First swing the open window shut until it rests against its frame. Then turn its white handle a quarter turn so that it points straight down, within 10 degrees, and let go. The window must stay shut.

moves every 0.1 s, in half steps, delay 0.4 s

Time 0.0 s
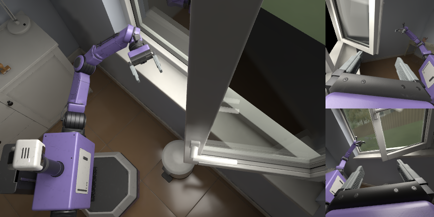C569 R477726200532507594594506467094e387765154 L473726374538509408408509463094e382766417

hold
R500498500 L500498500
R500490500e500490500 L500490500e500490500
R500480500e500480500 L500480500e500480500
R500468500e500468500 L500468500e500468500
R498458500e500458500 L498458500e500458500
R500448500e500450500 L500448500e500450500
R500438500e502442502 L500438500e502442498
R500440500e502442502 L500440500e502442498
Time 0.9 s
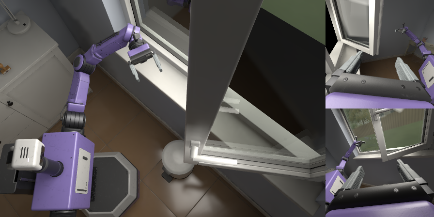C569 R477723200532507594594506467094e387764154 L473724374538509408408509463094e382765417

R500444500e502448500 L500444500e502446498
R500450500e500450500 L500450500e500450500
R500450500e500450500 L500450500e500450500
R500452500e498452500 L500452500e500452500
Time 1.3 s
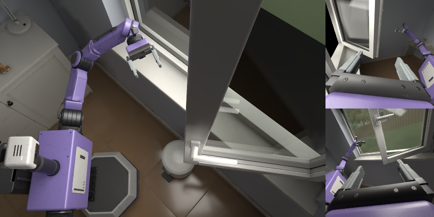C569 R477714200532507594594506467094e388755154 L473714374538509408408509463094e382756417

R500452500e500454500 L500452500e500454500
R500452500e500452500 L500450500e500452500
R500452500e500452500 L500452500e500452500
R500452500e500452500 L500452500e500452500
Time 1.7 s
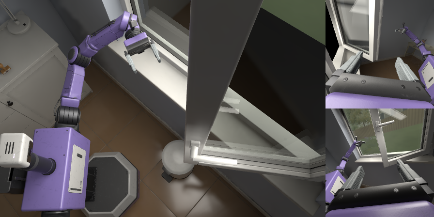C569 R477704200532507594594506467094e388746154 L473705374538510408408509463094e382747416

R498454500e500454500 L498454500e498454500
R500454500e500454500 L500454500e500456500
R500454500e500454500 L500456500e500456500
R500454500e500454500 L500456500e500456500
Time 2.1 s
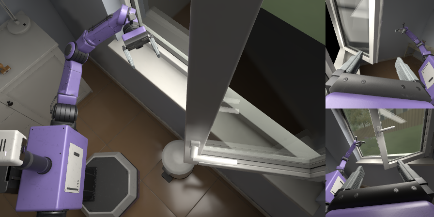C569 R477696200532507594594506467094e388737154 L473696374538509408408509463094e382738416

R500456500e500456500 L500456500e498456500
R500456500e500458500 L500456500e500456500
R500458500e500458498 L500456500e500456500
R500454500e498454498 L500454500e500454500
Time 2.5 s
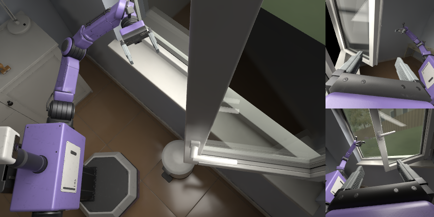C569 R477688200532507594594506467094e388729154 L473688374538510408408509463094e382730416

R500450500e498450500 L500452500e498450500
R498450500e500450500 L500450500e500450500
R498450500e500452500 L498450500e500452500
R500452500e500452500 L498450500e500452500
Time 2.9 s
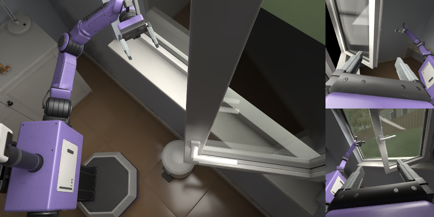C569 R477680200532507594594506467094e388721154 L473680374538509408408509463094e382722416

R500454500e500452500 L500454500e500454500
R500460500e498458498 L500460500e498458502
R500468500e496464498 L500468500e496464502
R500480500e498476498 L500480500e496476502
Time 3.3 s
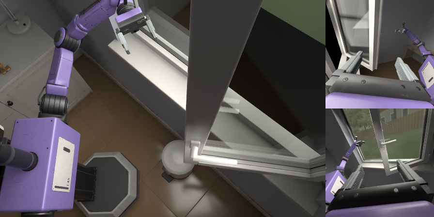C569 R476672200532507594594506467094e388713154 L473672374538509408408509463094e382714416

hold
L500496500
hold
hold
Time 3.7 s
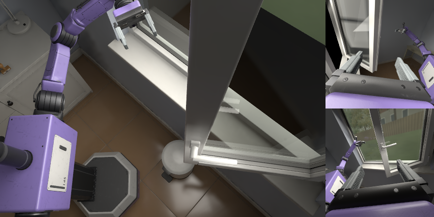C569 R477664200532507594594506467094e388705154 L473665374538509408408509463094e382706417

hold
L506498472498500502464
L513496443494500506500
L523496407489500509500
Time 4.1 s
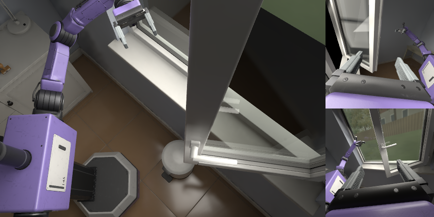C569 R477664200532507594594506467094e387704154 L473664374538509408408509463094e382704417

L528496387487500511500
L529498375483496511500
L525498373481492509500
L519500373477488509500
L515502375474484507500
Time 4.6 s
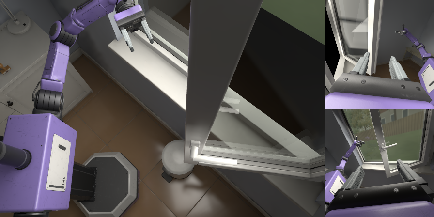C569 R476664200532507594594506467094e387704154 L475663366537508408407505463058e383703416

L513504375470480506500
L511506374468476504500
L509508378466474502500
L506512386466472502500
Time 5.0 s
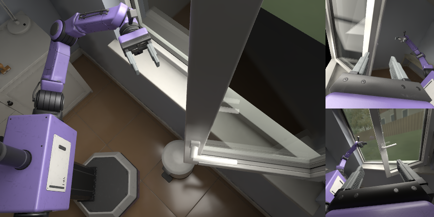C569 R477664200532507594594506467094e387704154 L480663344540500408409495460058e385700415

L505518400468470502500e571530486
L507518412468470502500e583538480
L504514420466470500500
L504512420464470498500
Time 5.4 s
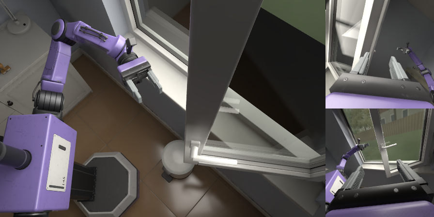C569 R477664200532507594594506467094e387704154 L482664321552485416415484450058e388698414

L504514422464470498500
L508516424464470498500
L510520428464470498500
L514522433466470498500
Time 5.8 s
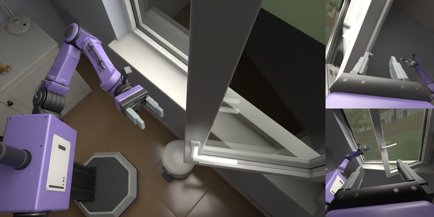C569 R477664200532507594594506467094e387703154 L483667304566471431425472440058e402703410

L517524437466470498500
L521526439466468498500
L527526443466468498500
L531528446466468500500
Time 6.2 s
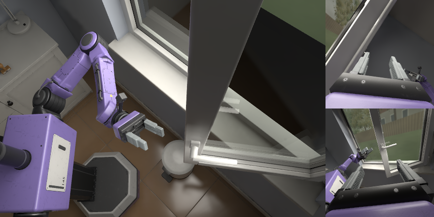C569 R477664200532507594594506467094e387703154 L485670291576458451436460434058e420703398

L539528452466468500500
L546528456466468502500
L556526465468468504500
L564522473470468506500
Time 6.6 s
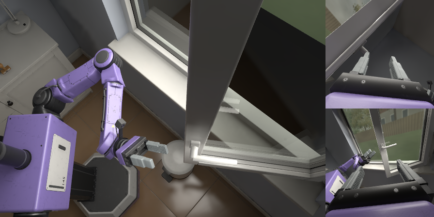C569 R477664200532507594594506467094e387703154 L488674281582450473446449433058e435703376

L571514484470468508500
L576506494471468512500
L580496504473468515500
L579490512473468519500
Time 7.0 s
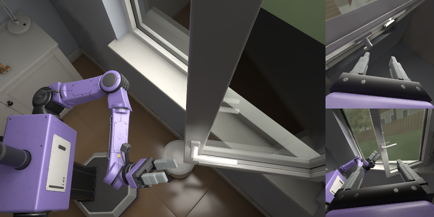C569 R477664200532507594594506467094e387703154 L496679271585447503461433436058e442706353

L567488516477474517500
L549490515483480515500
L529494512
hold
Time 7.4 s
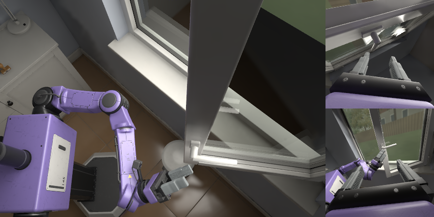C569 R477664200532507594594506467094e387703154 L508681269585454526475422442058e441708334

hold
L502498504500500500500
hold
hold
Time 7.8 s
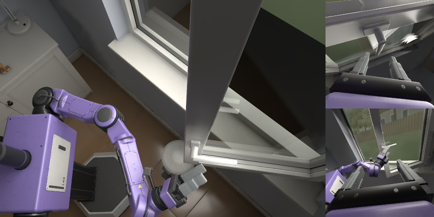C569 R477664199532507594594506467094e387703154 L519679271583466545492414450058e438708321

L527490515
L556482531
L578474544
L580474542500500502500
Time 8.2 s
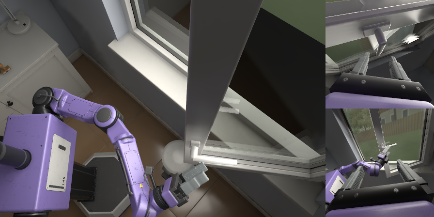C569 R477664200532507594594506467094e387703154 L520679271583467546492413451058e438708321

L564478536
L543484522500500500500
L521492511
L508496504
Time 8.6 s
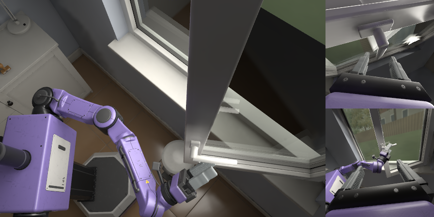C569 R476664200532507594594506467094e387703154 L527676275582467546493413451058e438708320

hold
hold
hold
L500500500500500500460
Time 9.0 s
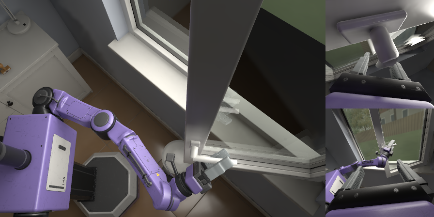C569 R477664200532507594594506467094e387703154 L536673280582467546493413451058e436707316

L500500500500500500460
L500500500500500500460
L500498500500500500479
L500498504
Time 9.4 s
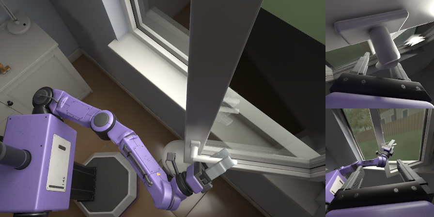C569 R477664200532507594594506467094e387703154 L537673281582467546493413451058e436707316

L501498516498502500500
L502498532498506500500
L507498558496512500500e539514596
L510498583492516500500
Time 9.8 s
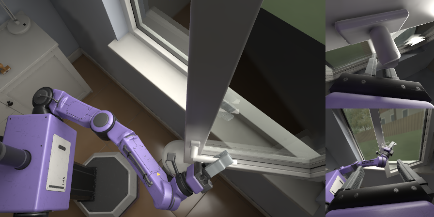C569 R477664200532507594594506467094e387703154 L537673280582467546493413451021e435707316

L516498605490518497500
L520498615490518497500
L526500618490520499500
R498498502 L528500612490520501500
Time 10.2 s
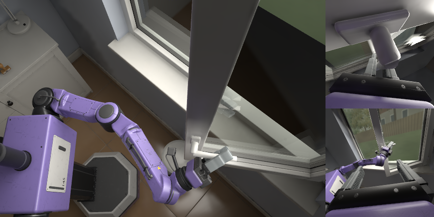C569 R477664199532507594594506467094e387703154 L537673285585467542491413452021e439708324

L532500608490520501500
L534500604490520501500
L538500604490522501500
L543500602490522501500e486526567
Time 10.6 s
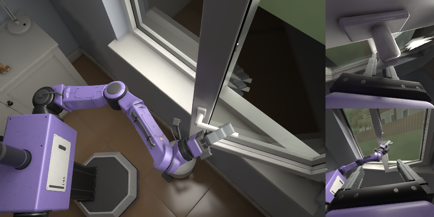C569 R477664200532507594594506468094e387703154 L541673304589469534485411458021e443712347

L545500601490520501500
L543500592490518501500
L536500576492514502500
L527500560494512502500
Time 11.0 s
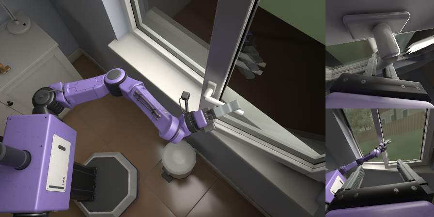C569 R476664199532507594594506467094e387703154 L548673321593471523480408465021e441715363

L516500543496510502500
L510500533
L507500526498506500500
L505500524
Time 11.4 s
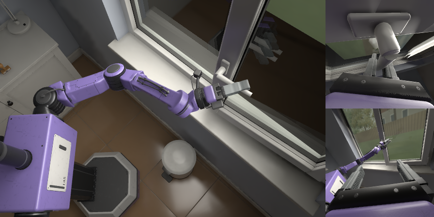C569 R477664200532507594594506467094e387704154 L557673336595473514478406472021e439718371

L505500524498504500500
L503500522498504500500
L503500524
L503500522498504500500
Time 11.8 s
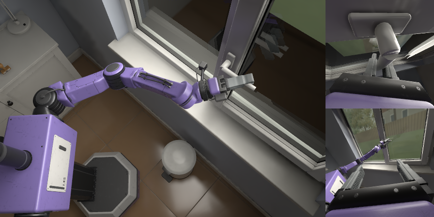C569 R477664199532507594594506467094e387704154 L561673340596474510477406474021e439718373

L503500524
L503500524500504500500
L503500524
hold
